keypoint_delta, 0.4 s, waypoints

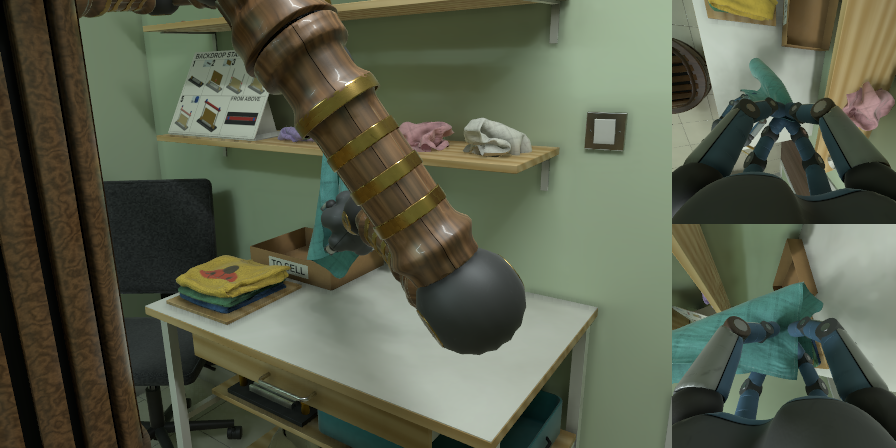R 9 362 1210, -12 37 92, -66 66 -36, 24, tips 0 -22 179, 21 0 179, 0 22 179, -21 0 178. L -23 118 1252, 7 93 37, -19 -35 92, 0, tips 0 12 177, 10 2 176, -1 -7 174, -13 -2 177. Base. Camera 617, -1 28 96, 100 4 0

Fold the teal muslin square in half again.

R500500500504496502496504498t500497500i503500500m500503500r497500501 L500500500t500480486i473498480m501524482r531502478 B500500500
